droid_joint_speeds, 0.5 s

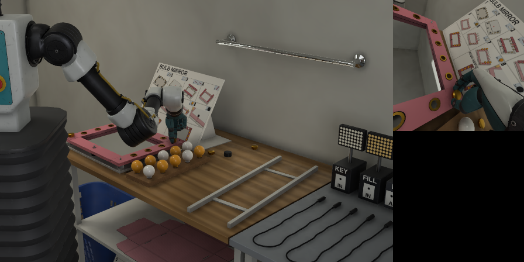R joints 10 34 87 35 -60 -2, 493 -445 59, 0 0 -100, 100 0 0, 21, tips 15 28 125, 24 62 126, 6 66 126, -10 41 66, -22 39 60. Torso joints 399. Base. Camera -1443 -607 779, 94 3 -34, 3 -100 -1

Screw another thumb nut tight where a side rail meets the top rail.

[-0.01, -0.12, 0.04, -0.43, -0.05, 0.54, 0.97, 0.003, 0.035, -0.014, -0.002, -0.016, -0.006, -0.002, -0.017, -0.008, 0.000, 0.000, -0.011, 0.002, 0.001, -0.007, 0.000, 0.000, 0.000, 0.000]
